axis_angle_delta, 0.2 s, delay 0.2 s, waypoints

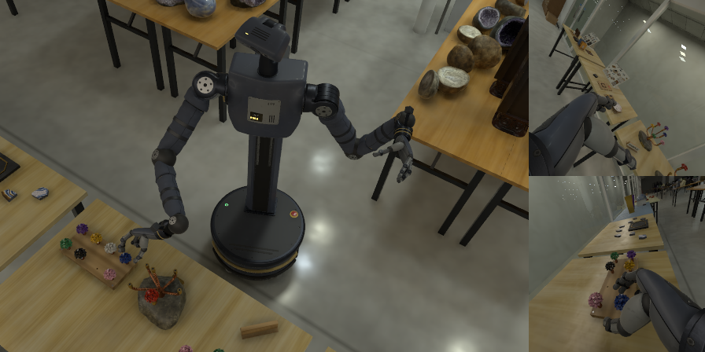R 653 -405 111, 68 -38 -63, -49 -87 0, 54, tips 15 12 124, 23 81 125, 6 81 126, -10 41 66, -21 39 60. L 320 466 405, 69 -70 -18, -70 -71 4, 96, tips 15 12 123, 21 -106 124, 4 -106 125, -13 -107 122, -28 -104 102. Base. Camera 1415 115 1618, -62 -4 -78, -13 99 5

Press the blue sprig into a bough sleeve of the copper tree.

right position: -0.7 -2.1 -2.0; rotation: -0.61 0.21 0.76 0.1; gripper: 5.6; thumb: -0.1 -0.1 0.0; index: 0.1 0.0 0.0; ring: 0.0 0.0 0.0; little: 0.0 0.0 0.0
left position: 0.0 0.0 0.0
base: 0.0 0.0 0.0
